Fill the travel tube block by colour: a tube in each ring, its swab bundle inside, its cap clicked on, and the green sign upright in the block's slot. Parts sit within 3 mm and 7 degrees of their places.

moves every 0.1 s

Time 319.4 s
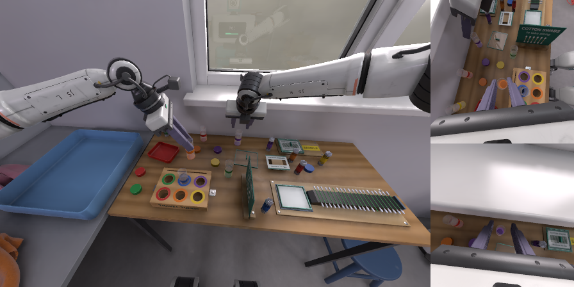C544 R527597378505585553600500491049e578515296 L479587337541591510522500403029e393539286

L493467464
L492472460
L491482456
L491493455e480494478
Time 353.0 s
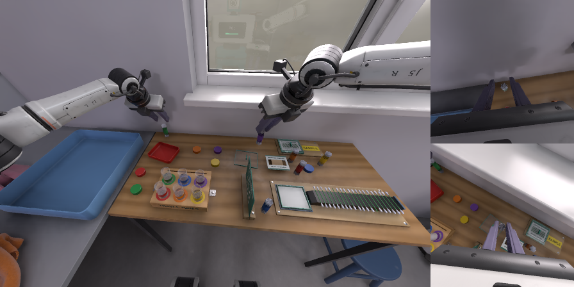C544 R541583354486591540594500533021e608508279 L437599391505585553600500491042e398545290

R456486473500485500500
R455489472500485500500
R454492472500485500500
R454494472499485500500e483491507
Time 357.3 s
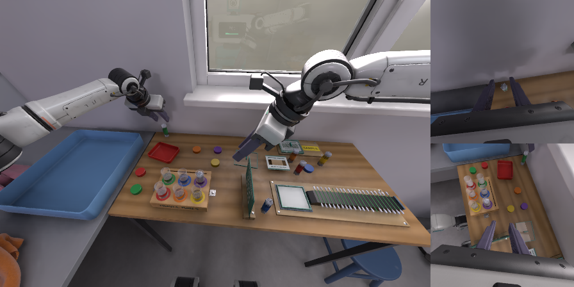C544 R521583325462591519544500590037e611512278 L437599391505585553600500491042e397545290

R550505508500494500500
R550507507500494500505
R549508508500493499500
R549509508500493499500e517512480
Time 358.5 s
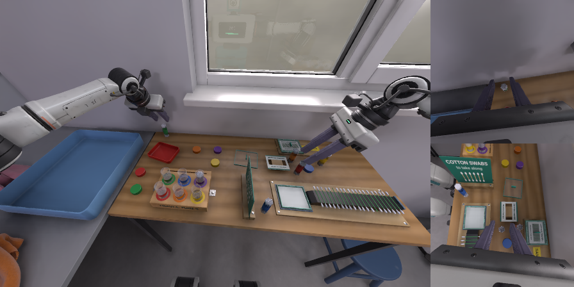C544 R580598334458591508520501598042e632530258 L437599391505585553600500491042e397546290

R505507501
R502504501
hold
hold
R500500500
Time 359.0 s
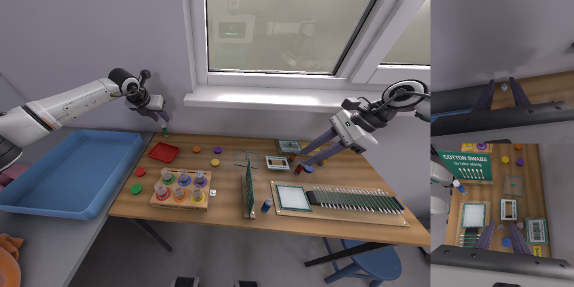C544 R581600335459591508520500598042e632530258 L437599391505585553600500491042e397545290

hold
R500501500
R500507499
R501513499
R501514499
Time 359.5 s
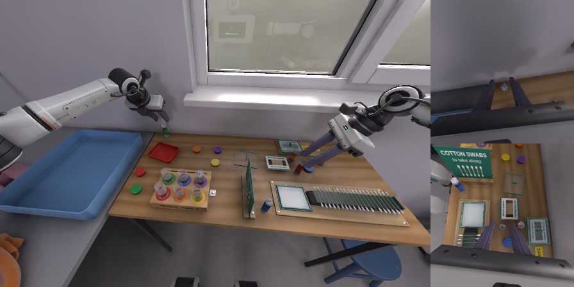C544 R581603334459591508520500598042e632531258 L437599391505585553600500491042e397545290

R500512500501500500476
R500508500
hold
R500501500
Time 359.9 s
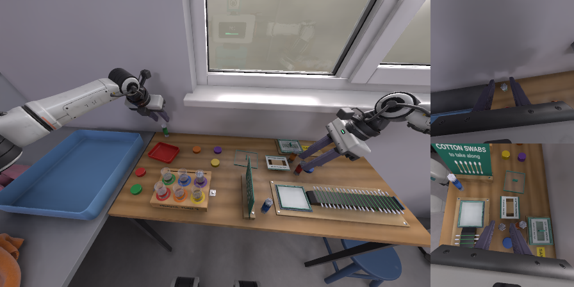C544 R581606335459591509520499598042e632532258 L437599391505585553600500491042e397545290

hold
hold
hold
hold
R499489499499500500496
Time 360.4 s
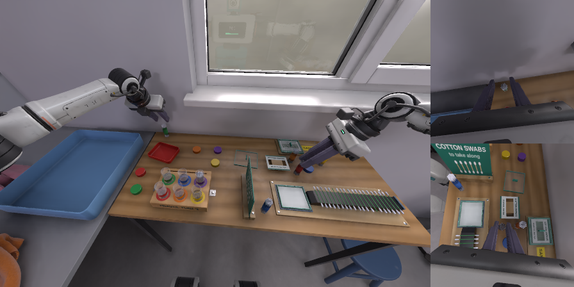C544 R581606335459591509520499598021e632532258 L437599391505585553600500491042e397545290

R497476499
R492463498
R485455497
R476455495e496483503
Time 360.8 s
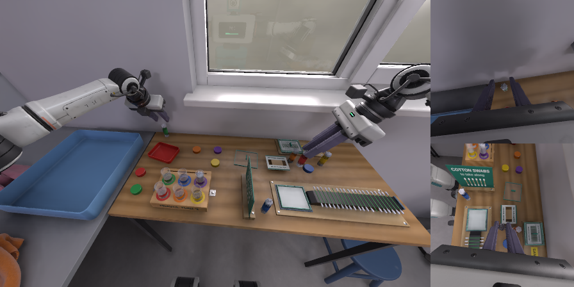C544 R576589333459591509520500598021e632528258 L437599391504585553600500491042e397545290

R467459493e494482506
R461465492e493485508
R456471491e491485511
R453477491e489485513
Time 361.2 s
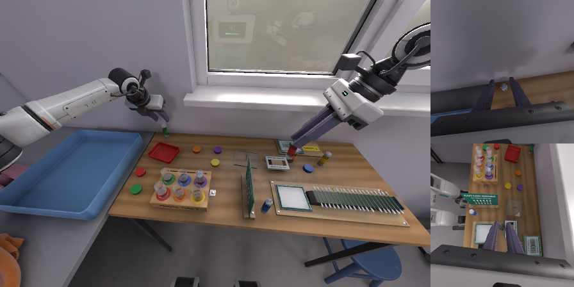C544 R558574329459591508520500598021e628521261 L437599391504585553600500491042e397545290

R451480491e487484514
R449484490e484483516
R448487489
R448490489
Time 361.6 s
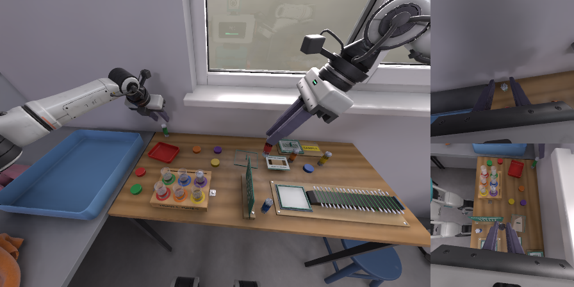C544 R536567324460591508520500598021e621513269 L437599391504585553600500491042e398545290

R448492489
R448494489
R448497489e471484519
R447498490e467484519
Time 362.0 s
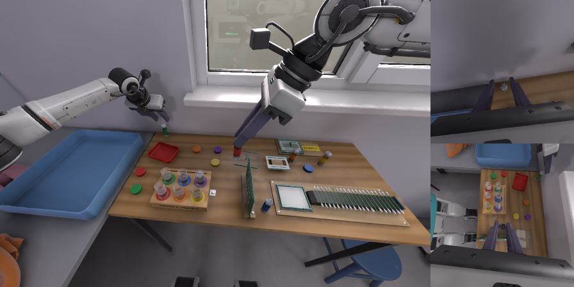C544 R513565319459591508520500598021e608506278 L437599391504585553600500491042e397545290

R447500490e465486519
R447502490e462488518
R447504489e460490516
R448506489e458491514
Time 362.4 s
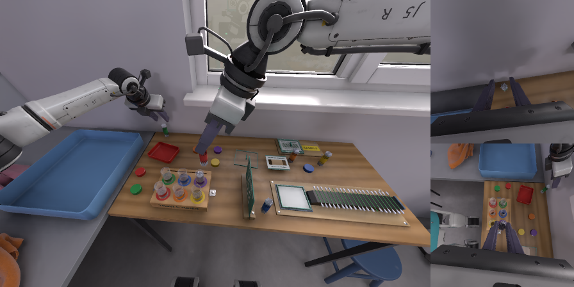C544 R489567314459591508520500598021e591501286 L437599391504585553600500491042e398545290

R448508489
R449511490
R450515490
R454520491
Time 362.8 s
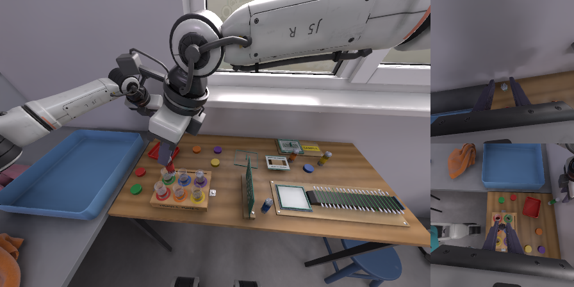C544 R467572309459591508520500598021e570499290 L437599391504585553600500491042e398545290

R460524492
R474523495
R489519499
R498512500
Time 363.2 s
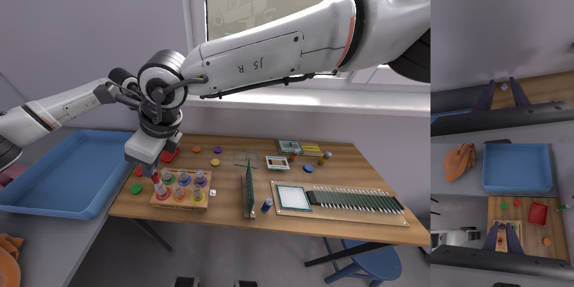C544 R457581307459591508520500598021e558503292 L437599391504585553600500491042e398545290

R500505500
hold
hold
hold
R500501500 L500506497
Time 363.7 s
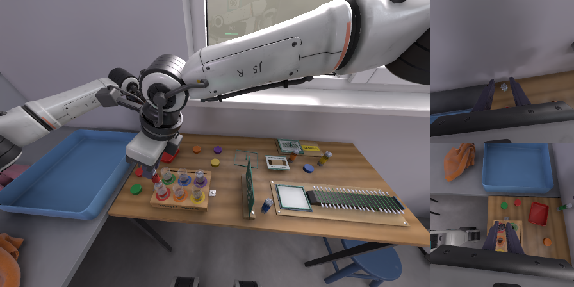C544 R457582307459591508520500598021e557503293 L437599391505585553600500491042e397545290

R500503500 L501513495
R500506500 L501515496
R500510500 L500513499500500500476
R500517500e497503501 L500508500
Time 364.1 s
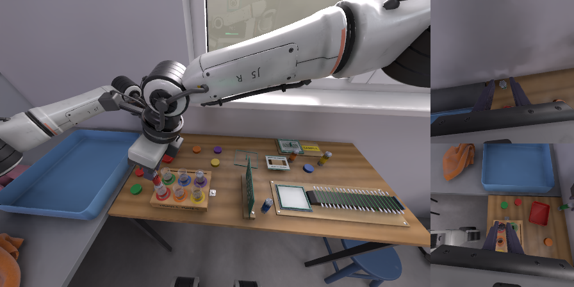C544 R457584307459591508520500598021e557504293 L437604390504585553600500491042e397548289

R500523500 L500504500
R500526500
R500526500
R500520500
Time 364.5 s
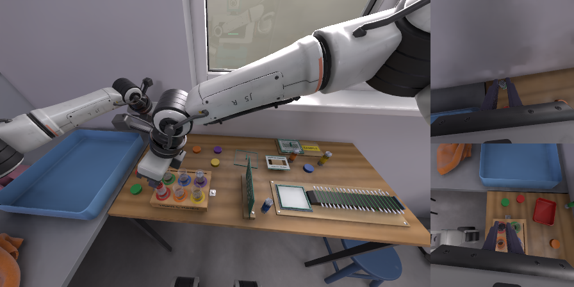C544 R457596307459591508520500598021e555508294 L437605390505585553600500491021e397548289

R500512500
R500506500
L500500500500500500496
hold
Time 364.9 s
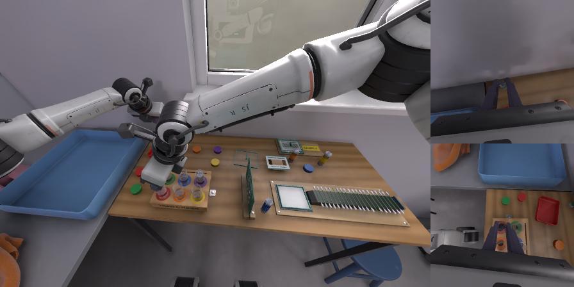C544 R457599307459591508520500598021e554509295 L437605390505585553600500491021e397548289

hold
R500499500500500500510
R500499501 L500499500
L501491499500501500500
L502480496500502500500
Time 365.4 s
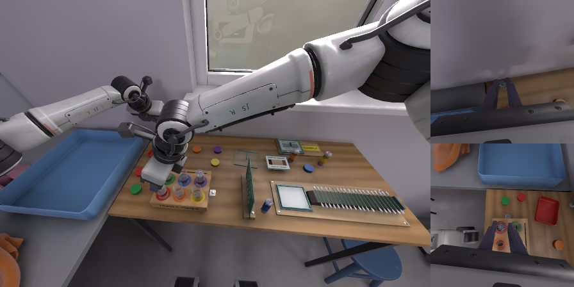C544 R457599307459591508520500598031e554509295 L438603389505585553600500490021e396548289

L504471485500505500500
R501499500 L507466474500509500500e482485488
R502492500 L510468465500512500500e478486483
R506486502 L513473460499514500500e479489482
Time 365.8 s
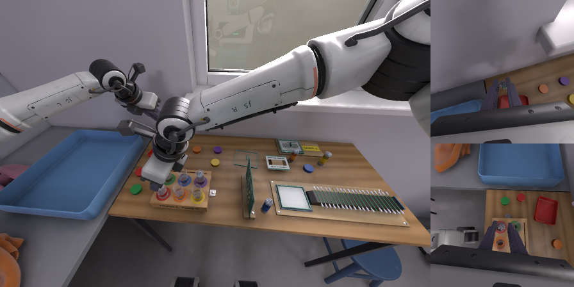C544 R458597307459591508520500598031e555509295 L441589377512584552597501476021e389542283

R520484507500502500500 L514477456499515500500e479491480
R535485511500503500500 L514480454499516499500
R545486515500504500500 L515483453499517499500
R550488517500505500503 L515486452499518500500
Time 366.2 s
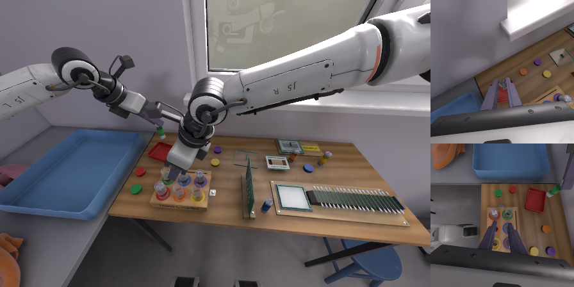C544 R474590313459591511525500597031e569505293 L448580357525584548588500453021e380539274

R552490518500505500500 L515488451499518500500
R553491517500505500505e546497486 L516490450499517500500
R552492517500505499500 L516493450499518500500
R552492517500505499507 L515497450499518500500
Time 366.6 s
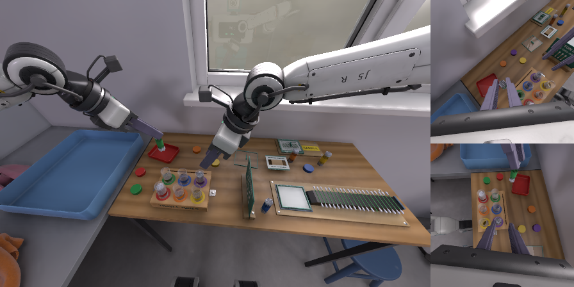C544 R494587320459590514531500595036e590504288 L454576338535584541575501434021e374538265

R553494518499505499500 L514503454499516500500
R553495518500505500500 L513508461499514500500
R552496518500505500500 L508512475499509500500
R552496518500505499504e530507479 L504513489499504499500
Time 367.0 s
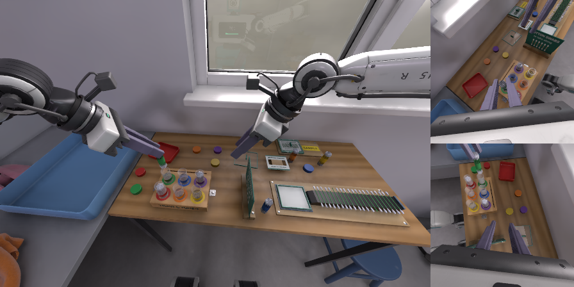C544 R520584329460590517539500592042e608509280 L459580321542585533561501421021e371539258

R553497518500505499500e526506479 L501510496499502499500
R553498518500506499500 L500505499
R553499518500506500500
R553501518500505500500
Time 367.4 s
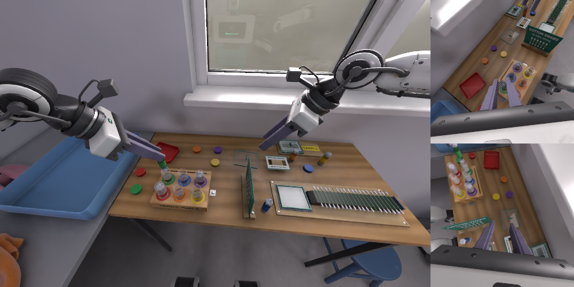C544 R544583338462590520547500588042e619513270 L460582321543585532560500420021e371540257

R553503518500505499500
R552505518500505499500e511508488
R551509518500505499500
R551513518500505499500
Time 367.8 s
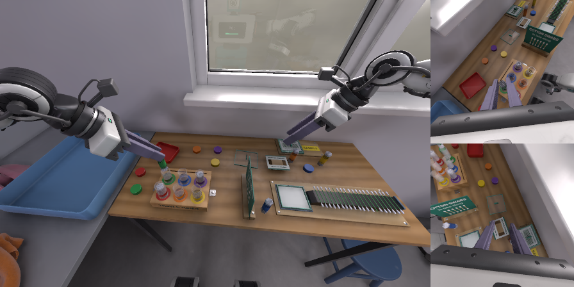C544 R567586346464590523553500585042e625518265 L460582321543585532560500420021e371540257

R546521516500505500500
R538528513500504500500
R523527508500503499500
R510521504
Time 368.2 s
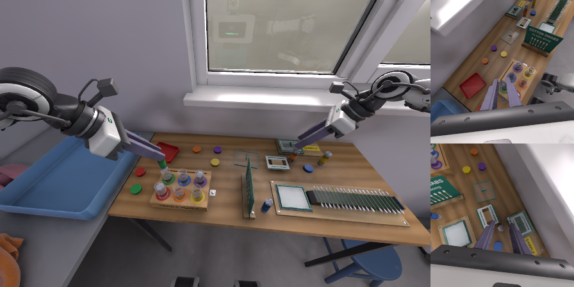C544 R580597351465591524557501582042e627524264 L460582321543585532560500420021e371540257

R503512501
R500505500
R500502500
hold
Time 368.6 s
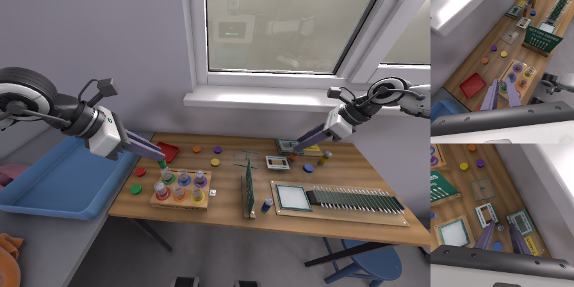C544 R581600351465591524558500582042e627525264 L460582321543585532560500420021e371540257

hold
hold
R499506498 L500501500
R498512497 L500503500
R499514498 L500506499
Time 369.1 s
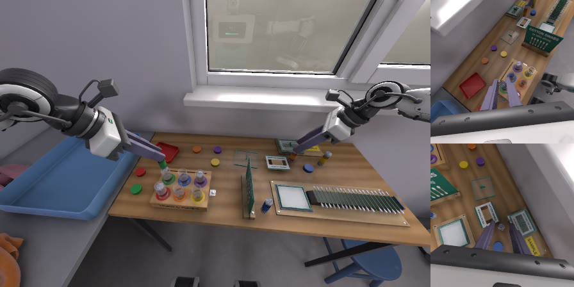C544 R580602350466591525558500582042e628526264 L460583321543585532560500420021e371540257

R500513499500500500477e499501502 L500510499
R500508500 L499517500
R500503501 L500523500
L500526500
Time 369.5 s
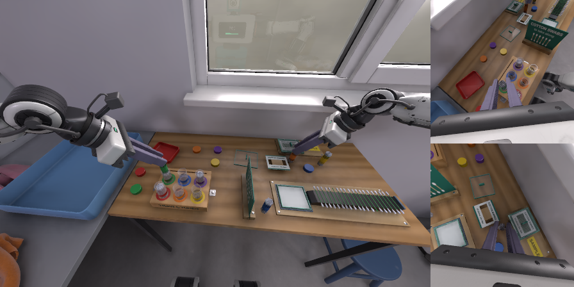C544 R580606350466591525558500582022e627526265 L460590321543585531560500420021e370542256

R500501500500500500496 L500526500e500504498
L499520500e501502499
L499512501e500502499
L500506500e500500500
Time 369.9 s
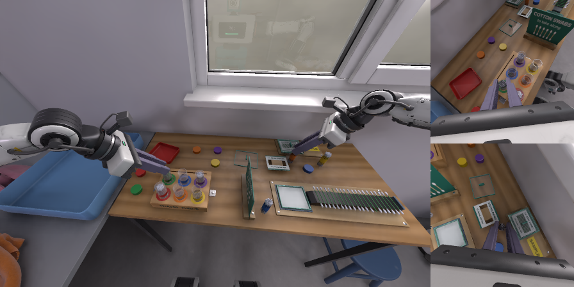C544 R580606350466591525558500582021e627527265 L460599321543585531560500420021e370544255

hold
hold
hold
R499490499 L500500501500500501510
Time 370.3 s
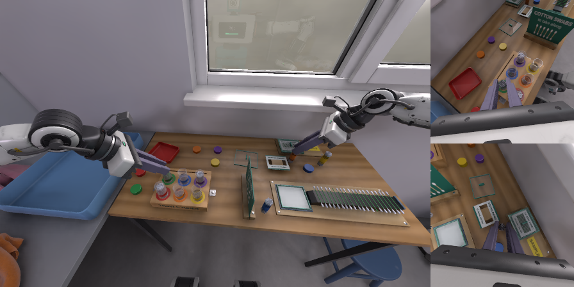C544 R580606350465591525558500582021e627526265 L460599321543585532560500420021e370543255

R498477498
R493463497
R486455495500499500500
R476454491500498500500
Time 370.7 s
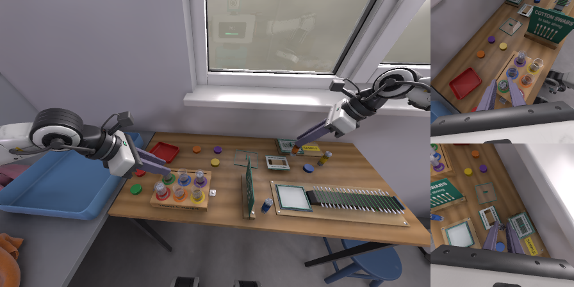C544 R578594349465590525558500582021e628522263 L460599321542585532560500420031e370543256

R468459488499498500500e495480499 L500498500
R462466485499498500500e493480502 L500491501
R457473483500497500500e492483504 L499483504500501500507
R454479482500497501500e491485505 L495480517498503502500
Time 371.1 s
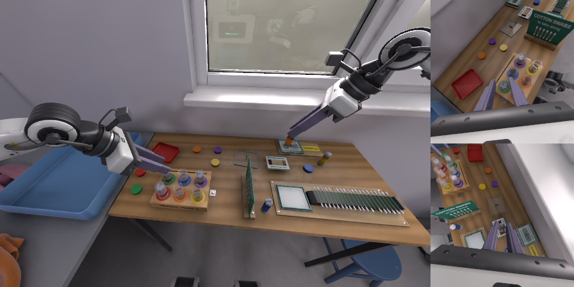C544 R561576342465591524555499584021e625514263 L460595322542585531559500419038e370542256

R452483482500497501500 L491482531497505505504
R451487482499497501500 L490491538496506506500
R450490481499497501500 L490500538496506506500
R449493481500497500500 L493507526498504504500
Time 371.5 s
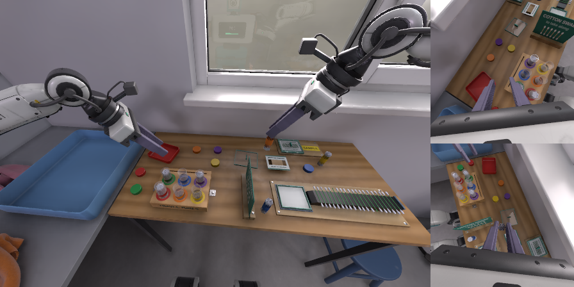C544 R542570335464591522552500586021e619507268 L456590335538589524553500415042e377541269

R449495481500497500500e478482514 L496511512500501502500
R449497480500497501500e475482514 L498509504
R450500480500497501500e473484515 L499504501
R450502480500497501500e470486516
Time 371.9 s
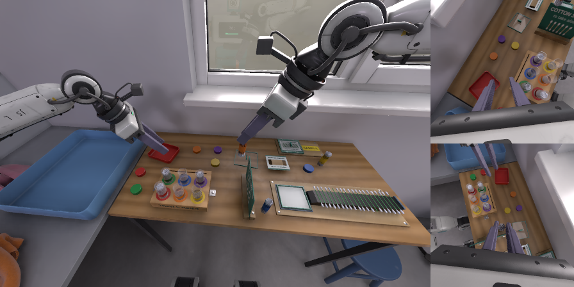C544 R517568324463591520548500588021e607499274 L454594340537591522551500414042e378542271

R449503480500497501500e467486516 L500500500500500500500
R450505481500497500500
R450507481500497500500
R450510481500497501500
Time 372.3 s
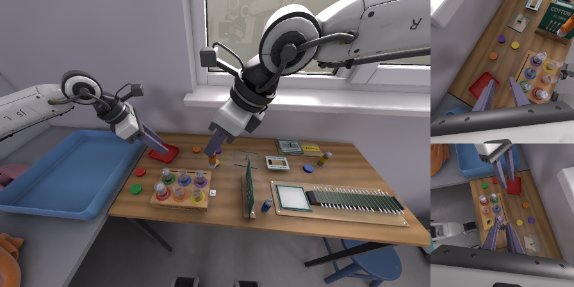C544 R498570316463591518544500590021e590494281 L454594340536591522551500414042e378542271

R451512482500497501500
R454516483500497501500
R459519484e459497507
R473518489501499501500
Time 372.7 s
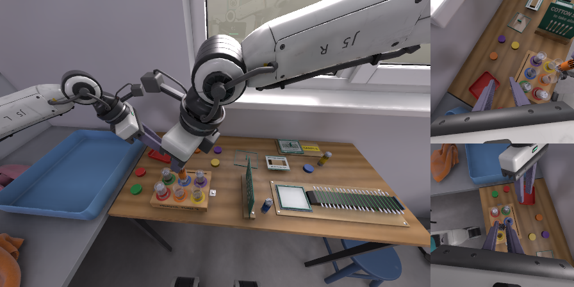C544 R475578307462591517540500592021e571492286 L454594340536591522551500414042e378542271

R488515495 L500500500
R497510499
R499504500
hold
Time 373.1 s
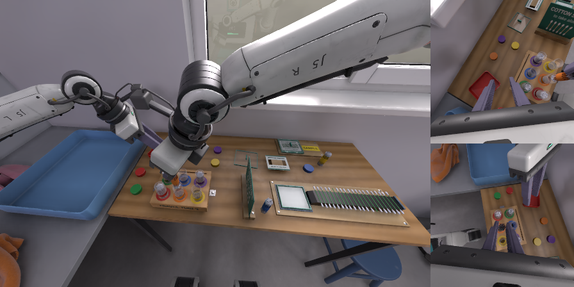C544 R471582306461590517540500592021e567493286 L454594340536591522551500414042e378542271

R500500500
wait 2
R500501500
R501503500
R501506500
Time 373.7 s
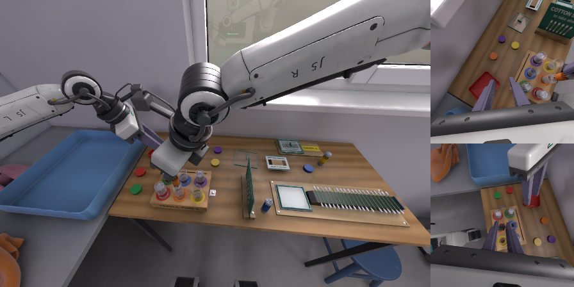C544 R472583306461590517540500592021e567493286 L454594340537591522551500414042e378542271

R500510500499499500500
R500517500
R500523500500500500500
R500526500
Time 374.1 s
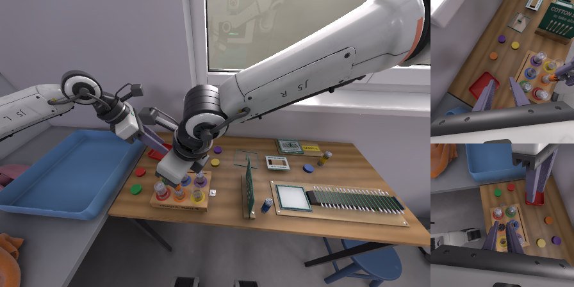C544 R471592306461591516539500592021e565495288 L454594340536591522551500414042e378542271

R500526500
R500520500
R500513500
hold
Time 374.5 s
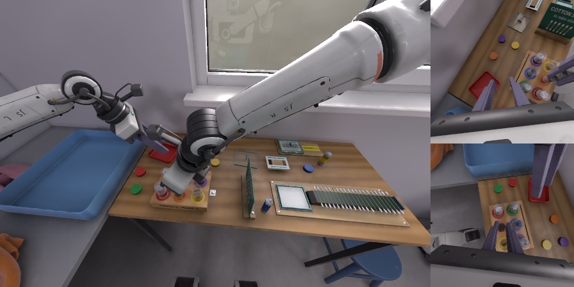C544 R471599306461591516539500592021e561498290 L454594340536591522551500414042e378542271

hold
R501500500
hold
R500500500500500500510
R500500501
hold
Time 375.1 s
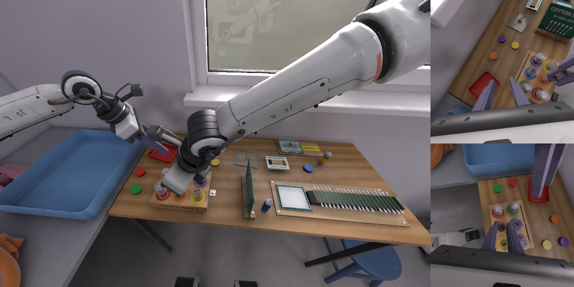C544 R471599306461591516539500592031e561498290 L454594340537591522551500414042e378542271

hold
hold
hold
R500498500
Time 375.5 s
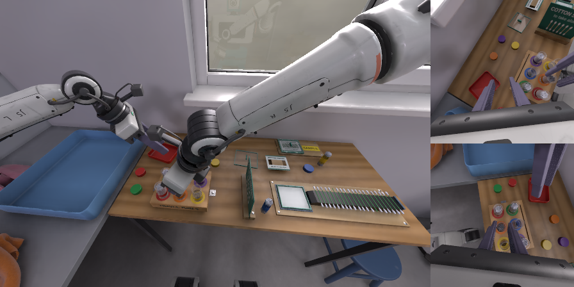C544 R472600306461591516539500592031e561498290 L454594340537591522551500414042e378542271

R501488500
R505477501
R518472505500501500500e524488491
R532471509500502500500 L501500500
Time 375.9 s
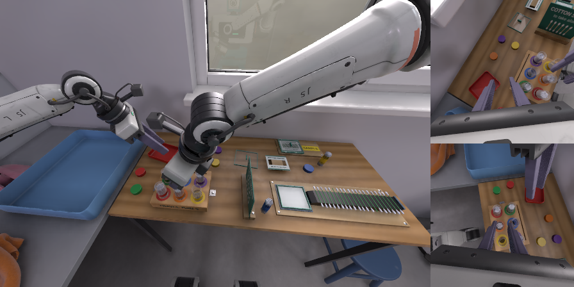C544 R475591307461590517540500592031e568495288 L454594340537590522551500414042e379542271

R543477512500502500500 L509497496500502501500
R549485513500502500500 L519493491500503501500
R553491514500502499500 L531489485500505500500
R554494515500502499504 L539487480500507500500
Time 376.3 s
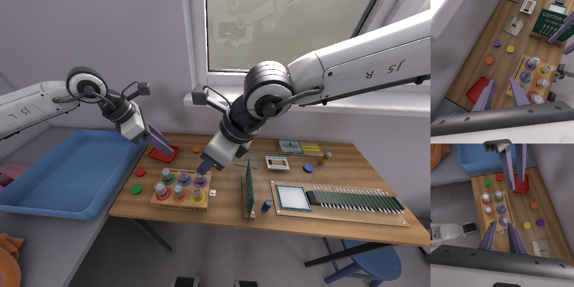C544 R496583313461590518543500590031e590495282 L462591336537591520547500412042e381542274

R553497515500502500500 L543486478500508500500
R553500515499502500506e542513479 L544486478500507500500
R554501515499503499500 L545487478500507500500
R554502515500503499507 L545488478500508500500
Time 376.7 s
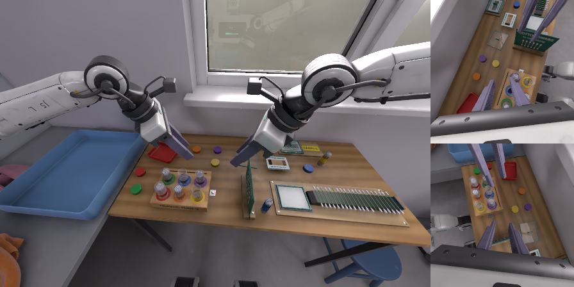C544 R520583320462590519546500589037e610502274 L482585327539591516537501407042e389540284

R553503515500502499500 L545490477499508500500e527492523
R553505515500502499500 L545491477499508499500
R553505515500503499500 L546492477500508499500
R553506515500503499504 L546493477500508500500
